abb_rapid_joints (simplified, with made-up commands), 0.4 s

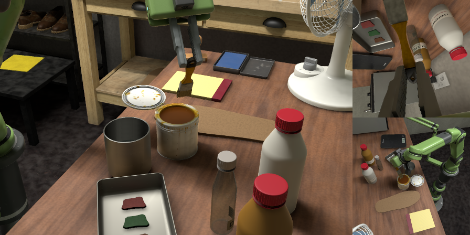R joints 27 25 65 -69 95 -127, 361 -350 227, -12 -65 -75, 97 -23 4, 16. Camera 54 -913 533, 37 76 -54, 90 -44 0
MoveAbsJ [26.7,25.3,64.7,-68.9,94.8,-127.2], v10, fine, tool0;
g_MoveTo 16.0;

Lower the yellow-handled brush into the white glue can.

MoveAbsJ [24.6,24.1,72.3,-72.8,90.7,-123.6], v80, fine, tool0;
g_MoveTo 9.5;
